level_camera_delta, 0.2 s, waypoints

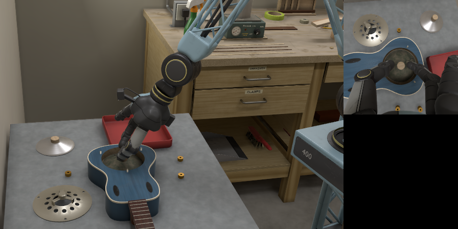R -83 686 1107, -49 87 2, -3 -5 100, 31, tips 0 -28 176, 30 120 161, 0 26 178, -30 125 157. Camera 780, 3 46 89, 100 -7 0

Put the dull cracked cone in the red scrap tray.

R500500500500500500499t500501500i500504496m500499500r500500500
